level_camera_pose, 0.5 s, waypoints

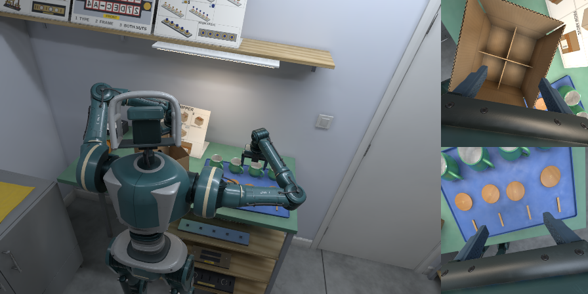R 248 872 1059, 4 98 20, 98 -1 -19, 98. L -190 833 1167, -18 96 22, 77 0 64, 92. Base. Camera 1104, 6 59 81, 100 -10 0
R562718515504598520598499481098 L452708542482596522577500564092 B500500500

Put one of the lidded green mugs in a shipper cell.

L456706540478594525576500565092
